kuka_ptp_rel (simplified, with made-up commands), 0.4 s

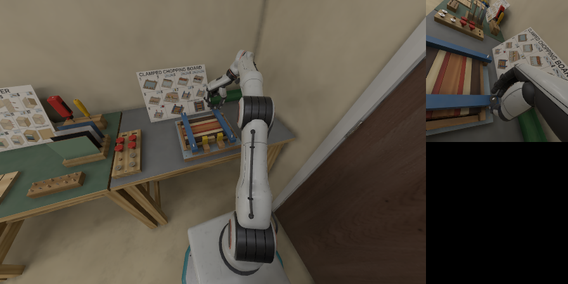R joints 23 45 48 6 102 -117, 740 -137 102, -2 2 -100, 50 86 1, 26, tips 21 43 176, 34 91 178, 8 91 177, -14 61 79, -31 59 72. Torso joints 369. Base. Head -19 47. Camera 17 129 595, 65 -22 -73, -33 -94 0

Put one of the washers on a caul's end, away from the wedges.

PTP_REL {A1 -1.76, A2 -5.29, A3 4.72, A4 0.30, A5 -0.85, A6 2.12}
GRIP(27.8)
SET_thumb({thumb_x 0.1, thumb_y -1.2, thumb_z 0.0})
SET_middle({middle_x 0.0, middle_y -1.3, middle_z 0.0})
SET_ring({ring_x 0.9, ring_y -2.1, ring_z 5.2})
SET_little({little_x -0.7, little_y -1.7, little_z 3.1})
